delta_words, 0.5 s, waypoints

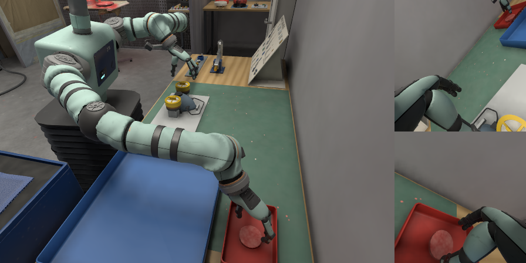R 113 498 276, 0 100 0, 71 0 -71, 62, tips 13 4 105, 18 80 107, 4 77 106. L -65 370 826, 0 100 0, -95 0 31, 76, tips 13 5 105, 18 -84 105, 3 -84 105. Base. Camera 1410, -2 62 78, 100 3 0

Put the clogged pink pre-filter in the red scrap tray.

R left 43 up 62 away 30 tipaway 0 open 2t500497500i500501499m500501499 L right 0 close 1t500500500i500500500m500500500 B500500500
